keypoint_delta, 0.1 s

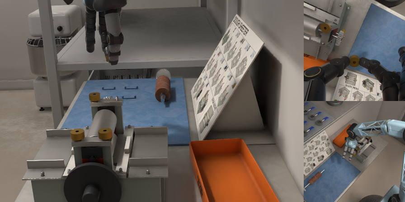R -107 249 1010, 0 100 1, -32 0 95, 17, tips 0 -21 175, 30 100 175, 0 19 177, -30 106 171. Camera 503, -1 35 94, 100 4 0

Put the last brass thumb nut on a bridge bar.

R505500471502501517498501481t500517493i500500500m500473488r500500500
